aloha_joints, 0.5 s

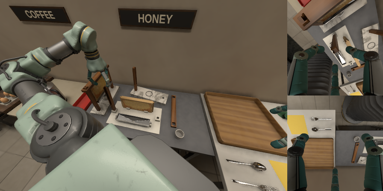R joints 114 42 -92 106 -111 123 112, 449 -204 398, 0 0 -100, 0 100 0, 142, tips 0 -82 147, 71 41 147, -71 41 147. L joints 99 101 -79 120 -134 138 -4, 258 522 318, 1 0 -100, 88 48 1, 64, tips 0 40 146, 35 -20 147, -35 -20 146. Torso joints 420. Base. Head 41 47. Camera 83 54 675, 51 45 -73, 66 -75 0
[1.731, 1.770, -1.372, 2.092, -2.344, 2.412, -0.078, 0.45, 0.000, 0.040, 0.146, 0.035, -0.020, 0.147, -0.035, -0.020, 0.146, 1.991, 0.740, -1.603, 1.846, -1.941, 2.139, 1.961, 1.00, 0.000, -0.082, 0.147, 0.071, 0.041, 0.147, -0.071, 0.041, 0.147, 0.420, 0.000, 0.000, 0.000, 0.722, 0.821]

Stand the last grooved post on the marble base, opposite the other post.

[1.759, 1.786, -1.417, 2.104, -2.338, 2.395, -0.069, 0.45, 0.000, 0.039, 0.146, 0.035, -0.020, 0.146, -0.035, -0.020, 0.146, 1.988, 0.741, -1.602, 1.849, -1.942, 2.137, 1.964, 1.00, 0.000, -0.082, 0.147, 0.071, 0.041, 0.147, -0.071, 0.041, 0.147, 0.421, 0.000, 0.000, 0.000, 0.721, 0.821]
